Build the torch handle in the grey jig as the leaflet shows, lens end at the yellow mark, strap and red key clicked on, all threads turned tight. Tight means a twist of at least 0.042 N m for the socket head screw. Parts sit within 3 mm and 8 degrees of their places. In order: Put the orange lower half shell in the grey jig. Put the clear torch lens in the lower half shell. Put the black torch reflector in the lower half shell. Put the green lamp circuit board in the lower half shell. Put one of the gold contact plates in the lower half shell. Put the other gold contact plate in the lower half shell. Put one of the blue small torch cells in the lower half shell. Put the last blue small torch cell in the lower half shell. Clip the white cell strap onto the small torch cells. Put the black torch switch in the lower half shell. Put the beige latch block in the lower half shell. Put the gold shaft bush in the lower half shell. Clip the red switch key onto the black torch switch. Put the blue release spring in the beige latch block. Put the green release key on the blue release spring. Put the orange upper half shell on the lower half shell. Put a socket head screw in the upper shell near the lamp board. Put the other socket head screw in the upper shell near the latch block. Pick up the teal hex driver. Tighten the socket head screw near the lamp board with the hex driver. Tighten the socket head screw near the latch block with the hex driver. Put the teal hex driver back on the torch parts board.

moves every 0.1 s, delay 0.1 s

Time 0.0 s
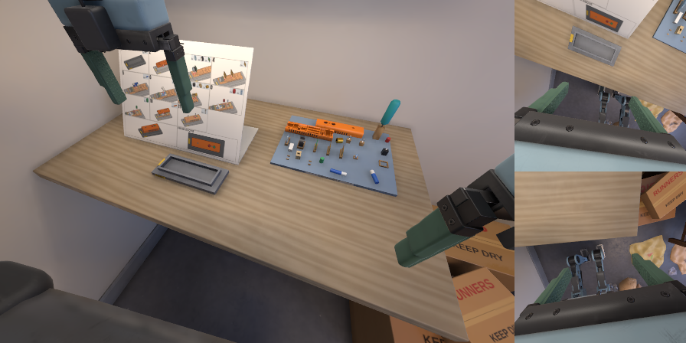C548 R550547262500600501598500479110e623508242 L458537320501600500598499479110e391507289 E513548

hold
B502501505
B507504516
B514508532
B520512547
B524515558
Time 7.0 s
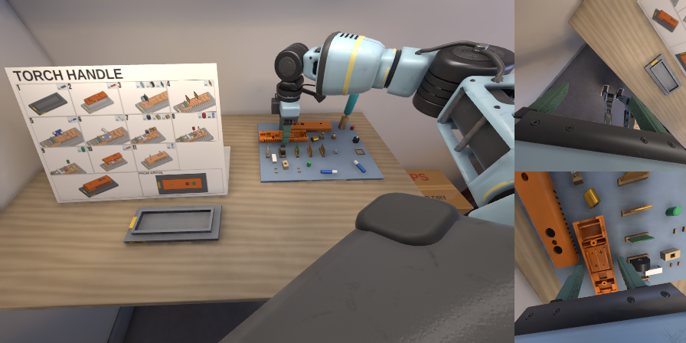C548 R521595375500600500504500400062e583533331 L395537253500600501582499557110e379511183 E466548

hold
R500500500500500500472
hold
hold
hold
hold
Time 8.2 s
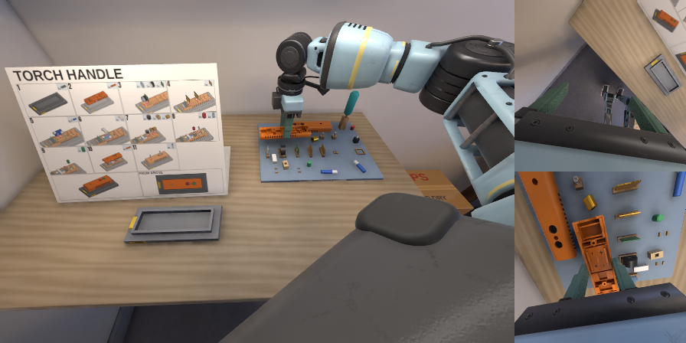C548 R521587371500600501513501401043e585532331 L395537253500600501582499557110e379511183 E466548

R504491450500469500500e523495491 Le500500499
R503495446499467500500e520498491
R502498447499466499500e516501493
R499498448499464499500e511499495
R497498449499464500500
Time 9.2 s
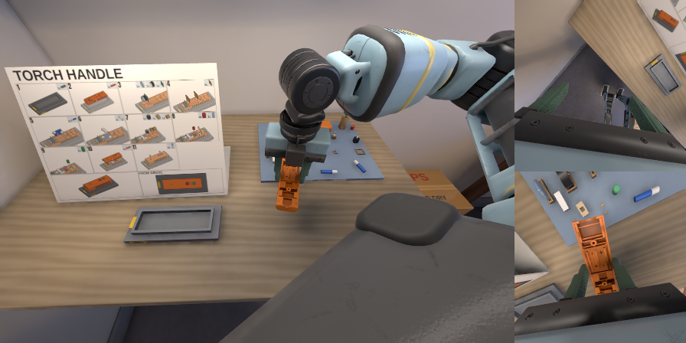C548 R517582318501600501599500489043e594529327 L395537253500600501582499557110e379510183 E466548

R470498467499460500500
R464498474499461500500
R459498480499462500500
R453498487500463501500
R449499492500465501500e446496501
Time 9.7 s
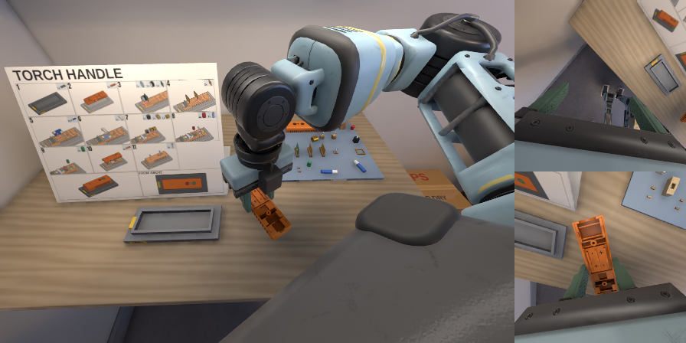C548 R497581303501600501580499560043e570525333 L395537253500600501582499557110e379510183 E466548

R447499496500466501500
R446498498500466501500
R448499499500468500500
R449501499500469500500
R455504499500472501500
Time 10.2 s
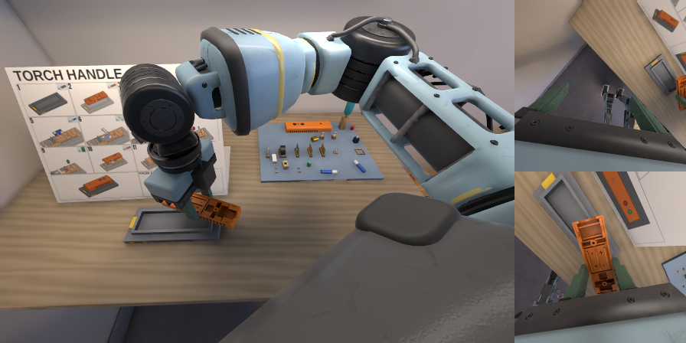C548 R468581301501600500528499596043e541525331 L395537253500600501582499557110e379510183 E466548

R464507500501477501500e469503489
R476513501501485501500
R487517501500492501500
R495516501500497501500
R499511501
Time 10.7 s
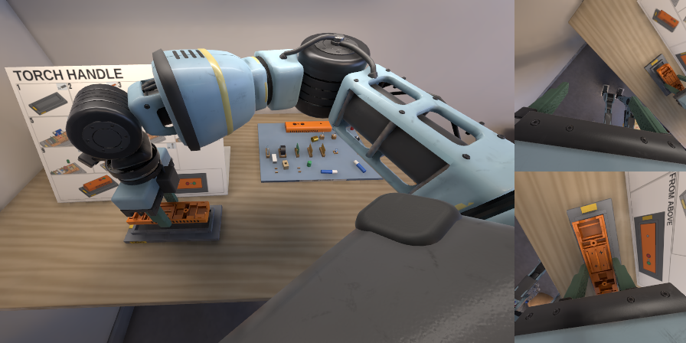C548 R454587300500600501496499600043e526529326 L395537253500600501582499557110e379510183 E466548

R500506500
hold
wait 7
R500501501
R500503501
R500504500
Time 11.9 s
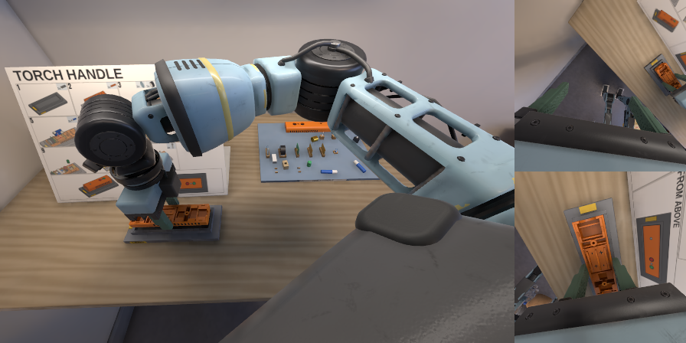C548 R453590301500600501496499600043e525531326 L395537253500600501582499557110e379510183 E466548

R500504500
R500504500
R500504500
R500500500
R500499500
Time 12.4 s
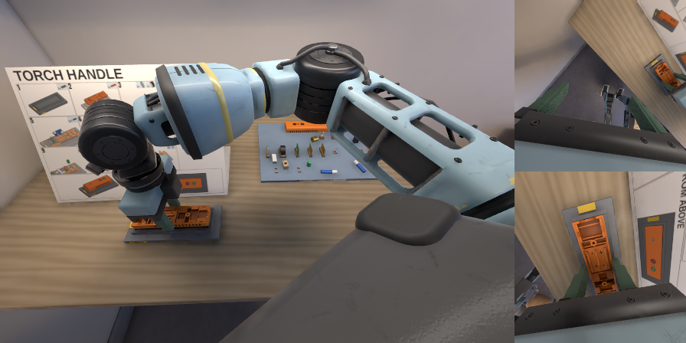C548 R453591301501600501496499600043e525532326 L395537253500600501582499557110e379510183 E466548

hold
hold
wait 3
R499499500
hold
R500501499
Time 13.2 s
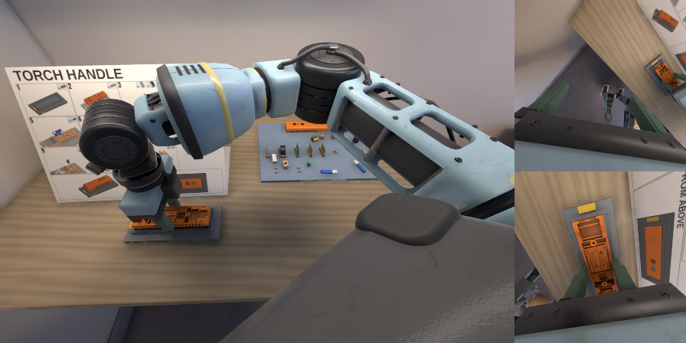C548 R453591301500600501496499600043e525532326 L395537253500600501582499557110e379510183 E466548

R500503499
R500504500
R500504500
R500504500
R500503500
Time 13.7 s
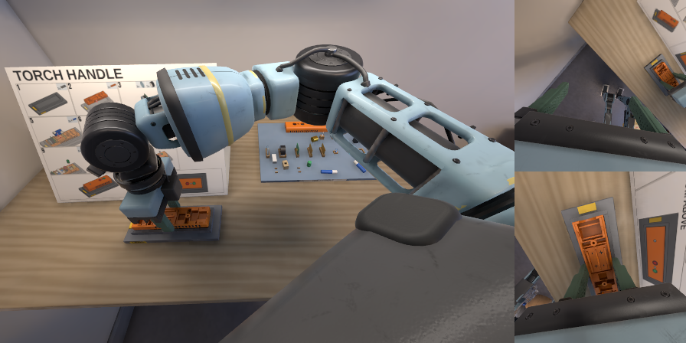C548 R453593301500600501496499600043e525533326 L395537253500600501582499557110e379510183 E466548

hold
hold
hold
R500500500500500500511
hold
hold
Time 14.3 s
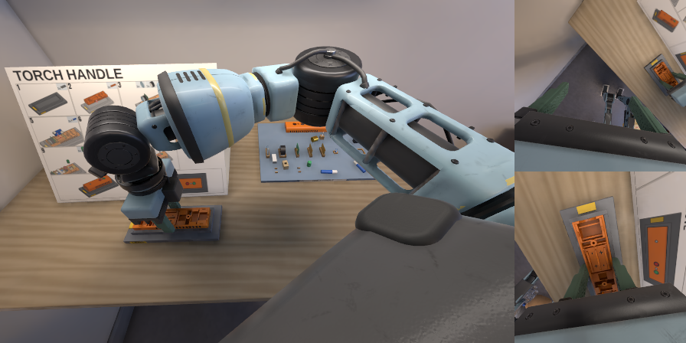C548 R453593301500600501496499600046e525534326 L395537253500600501582499557110e379510183 E466548

hold
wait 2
R501492500
R503484501500498500500
R513482506500492500500
R525484512500486500500
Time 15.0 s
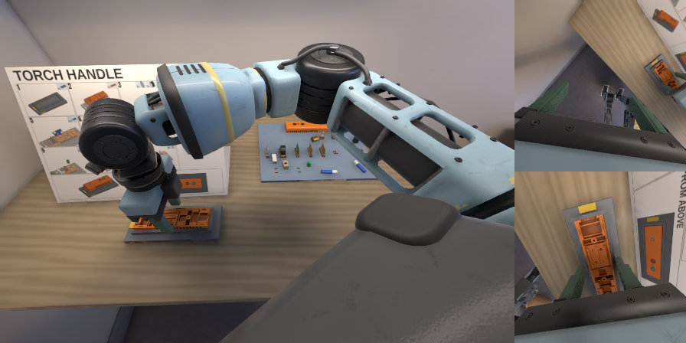C548 R454590301500600501495499600054e526532327 L395537253500600501582499557110e379510183 E466548

R537487518500478500500e539492513
R546492522500472500462
R549495526500470499500
R548497529500470499500
R544497532500470499500e550501504
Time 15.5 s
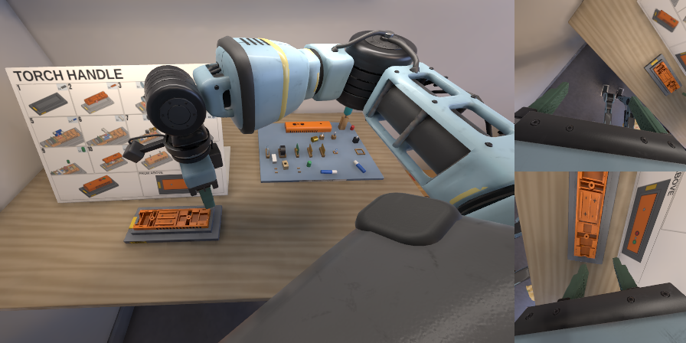C548 R474584311500600501453499588039e548530333 L395537253500600501582499557110e379511183 E466548

R540497536500469500500e548502501
R535497540500468500500e540503498
R532498545500468499500e534505497
R527498548500470500500e527501496
R523500548500471499500
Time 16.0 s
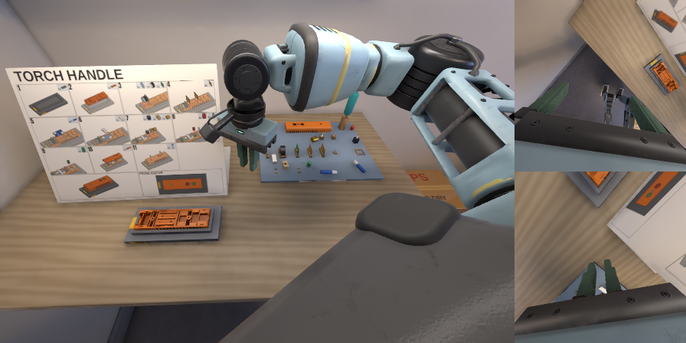C548 R496582332500600501412499547016e573531334 L395537253500600501582499557110e379510183 E466548

R518499545501473500500
R516504538500477500500
R513508530500482500500
R509511521501488500500
R504511511501493500500
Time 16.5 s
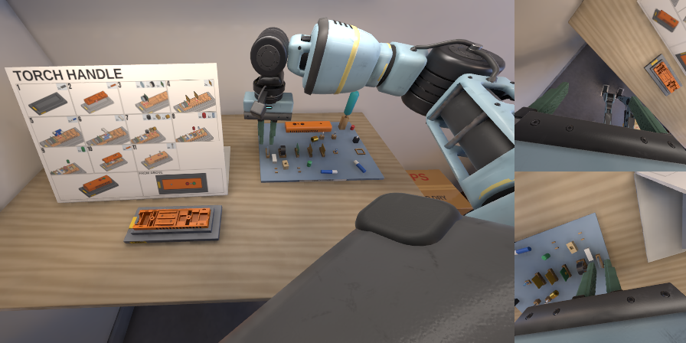C548 R506584355500600500400500503016e580534332 L395537253500600501582499557110e379510183 E466548

R501510504
hold
R500501500
hold
R500500500
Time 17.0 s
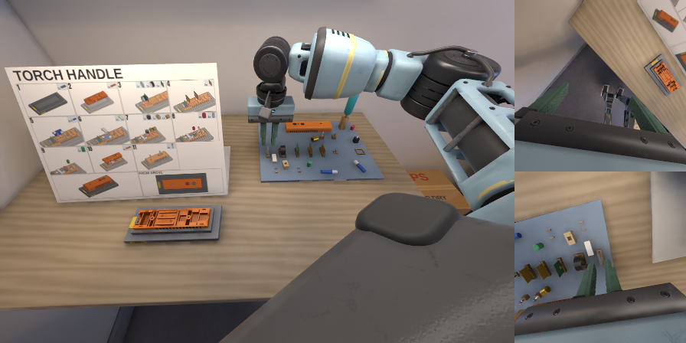C548 R507587358500600500400500496016e580536332 L395537253500600501582499557110e379510183 E466548

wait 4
R500508500
R499515500
R500516500
R500511500
hold
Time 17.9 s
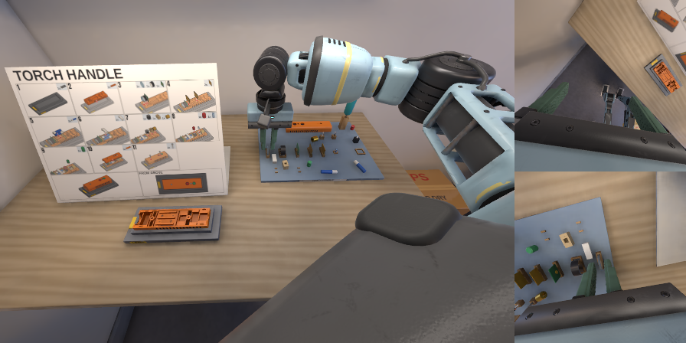C548 R507592358500600500400500497016e580538332 L395537253500600501582499557110e379510183 E466548

R500502500
R500500500500500500484
R500500500
hold
hold
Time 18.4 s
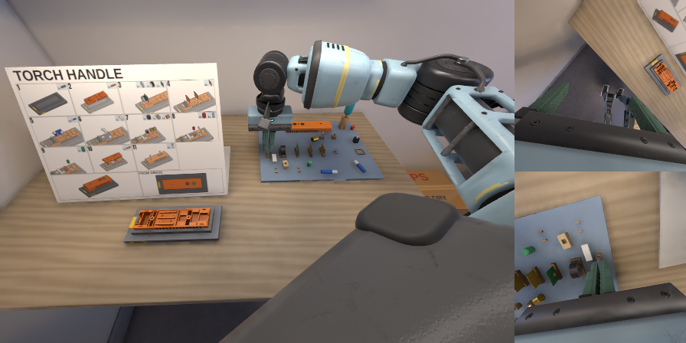C548 R507594358500600500400500496003e580538333 L395537253500600501582499557110e379510183 E466548

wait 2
R500492500e500493500
R499483498
R497479488
R495481475
R491485457
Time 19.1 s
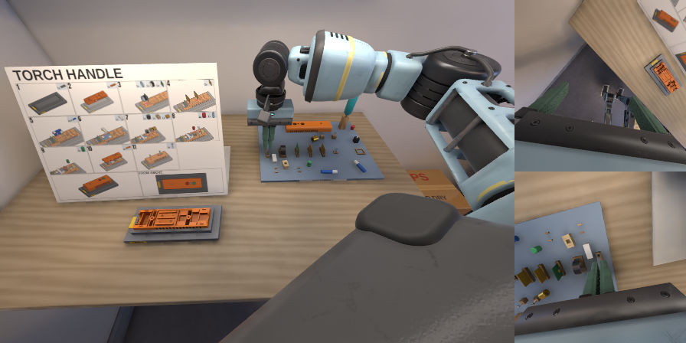C548 R507588355500600500400500496003e580535332 L395537253500600501582499557110e379510183 E466548

R487489442
R484493435e489492502
R481495433
R473496436
R464496440
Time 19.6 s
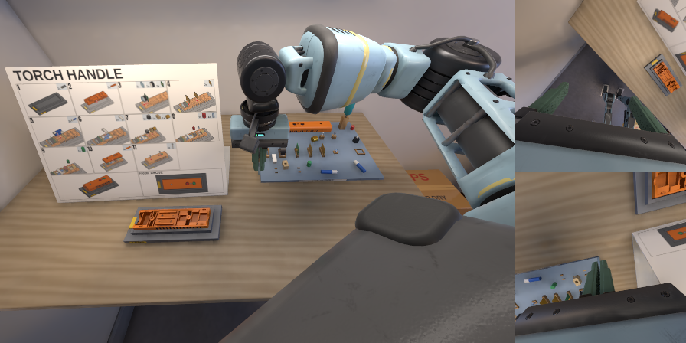C548 R499582325500600501400500497003e575532333 L395537253500600501582499557110e379510183 E466548

R452496450e437493501
R443496462e431491495
R436497477e432493489
R432497489e436497484
R432498497e441500480
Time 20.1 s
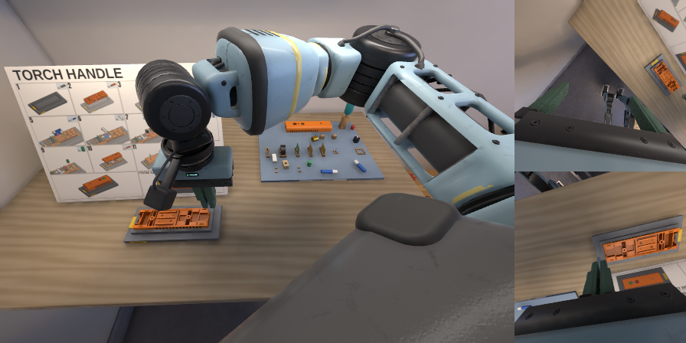C548 R472580301501600501400501497003e542528332 L395537253500600501582499557110e379510183 E466548

R434500500e445500476
R444503502
R454507502
R470513502
R485517502
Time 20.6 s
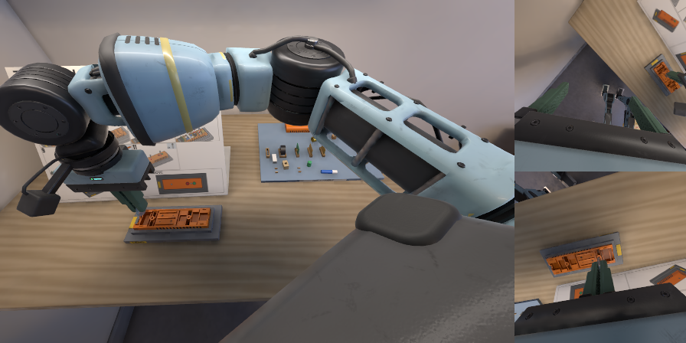C548 R439581300501600500400501497003e513529319 L395537253500600501582499557110e379510183 E466548

R495516503
R498511502
R500505501
R500502500
hold
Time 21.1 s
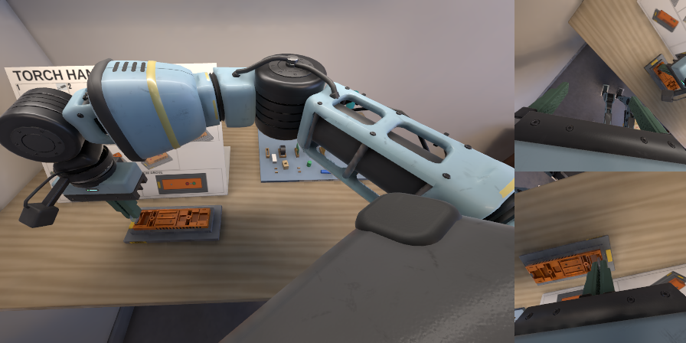C548 R435587300500600501400500496003e510533317 L395537253500600501582499557110e379510183 E466548

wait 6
R500501500
R500504500
R500505500
R500505500
R500505500
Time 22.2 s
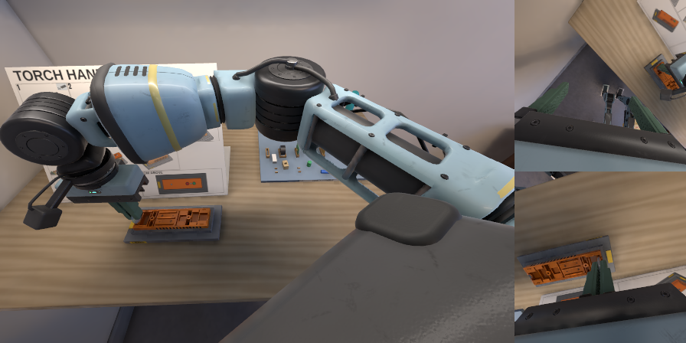C548 R435589300500600501400500496003e510534317 L395537253500600501582499557110e379510183 E466548

R500505500
R500504500
hold
hold
hold
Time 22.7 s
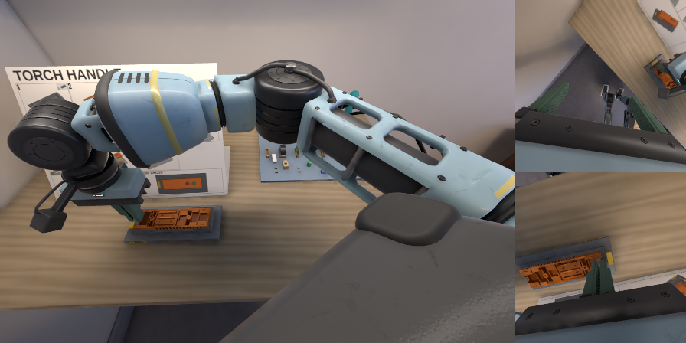C548 R435591300500600501400500496003e510535317 L395537253500600501582499557110e379510183 E466548

R500500500500500500510
hold
hold
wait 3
R501492500
R504484500500501500500
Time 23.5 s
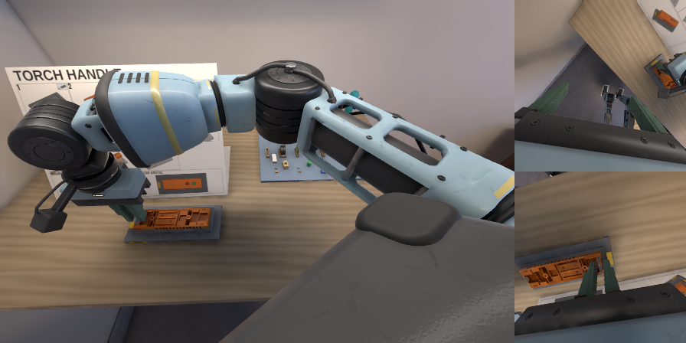C548 R435591300500600501400500496013e510535317 L395537253500600501582499557110e379510183 E466548

R517481502500507500500e516486510
R533483505500513500500e529485518
R549489508500519500500
R559494509500524500529
R563497512499526499500
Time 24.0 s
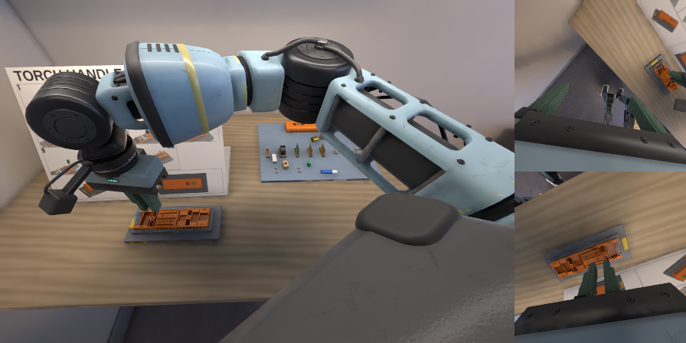C548 R448583302499600501401499515013e522530325 L395537253500600501582499557110e379510183 E466548

R562498515499526499500e559496518
R560499519500527499500e560497513
R559499523500527499500e561499508
R555500530499527499500e561500503
R552500536499528499500
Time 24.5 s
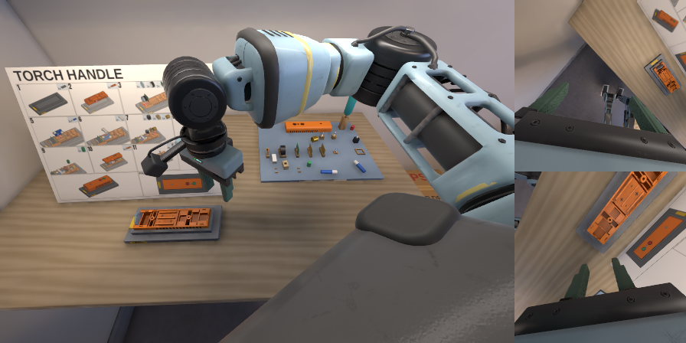C548 R482582311499600501421499561042e555529334 L395537253500600501582499557110e379510183 E466548

R547500542500528499500
R541500547500527500500
R536499552500526500500
R532500553500525499500e527502493
R528502551500523499500e520501494
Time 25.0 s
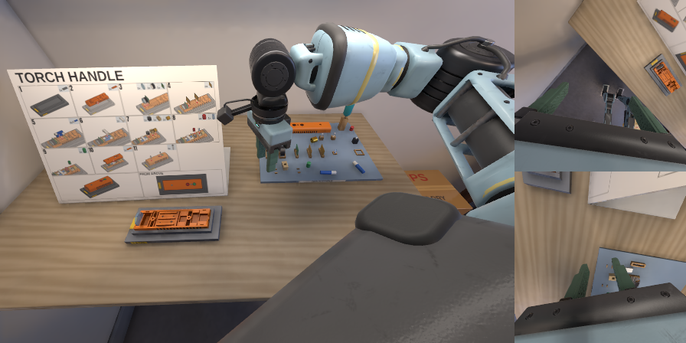C548 R506582336499600500462499592042e583532331 L395538253500600501582499557110e379511183 E466548

R524504544500519500500e512502496
R518507534501515500500
R513511523501511499500
R507512513
R502510505501502500500
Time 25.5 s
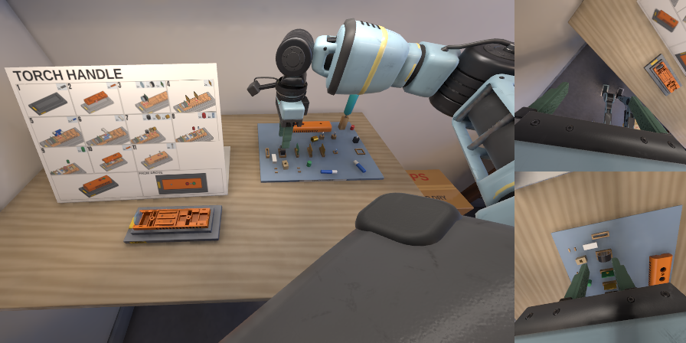C548 R519585357500600500495500600042e590533329 L395537253500600501582499557110e379510183 E466548

R500506501
R500502499500500500500
hold
hold
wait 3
R499509501
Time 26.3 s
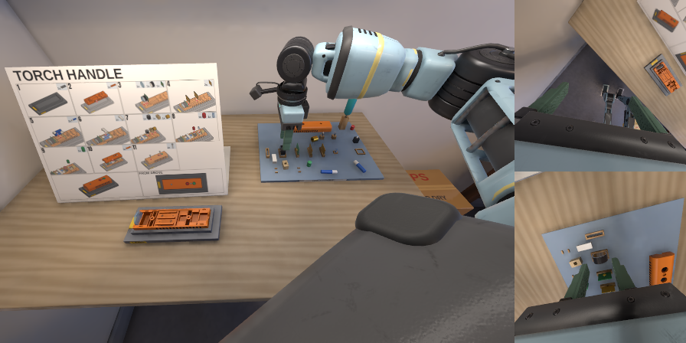C548 R519588358500600500497500600042e591534329 L395537253500600501582499557110e379510183 E466548

R499517501
R500517500
R500512500
R500507500
hold
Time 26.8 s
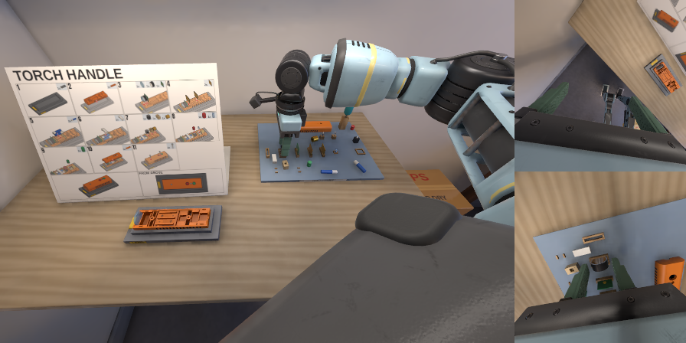C548 R519594358500600500497500600042e590536329 L395537253500600501582499557110e379510183 E466548

R500500500
R500500500500500500478
hold
hold
hold
